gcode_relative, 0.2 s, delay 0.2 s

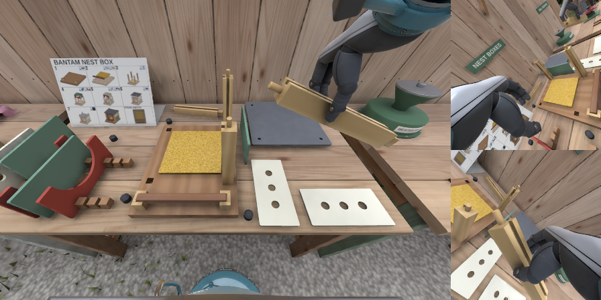R 394 -179 341, -13 -11 -99, 99 -5 -12, 29, tips 15 24 124, 24 69 126, 7 67 126. L 355 400 373, 21 -14 -97, -80 55 -25, 50, tips 15 -14 124, 24 -79 125, 7 -80 125. Base. Head 0 48. Camera 153 0 495, 67 0 -74, 0 -100 0

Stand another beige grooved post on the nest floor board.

T1 G91 G1 X-7.3 Y44.0 Z8.5 A4.9 B0.5 C-0.4 S14.1
T2 G91 G1 X0.0 Y0.0 Z0.0 A0.0 B0.0 C0.0 S50.5
